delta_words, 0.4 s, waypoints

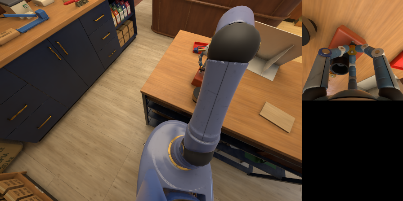R 321 498 503, -1 100 0, 46 1 89, 18, tips 0 -18 146, 14 8 146, -15 8 146. Base. Head 8 62. Camera 628, 0 88 47, 100 0 0

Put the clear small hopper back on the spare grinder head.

R up 4 tipaway 0 open 5t500497500i502500500m501504500 B500500500 E499500
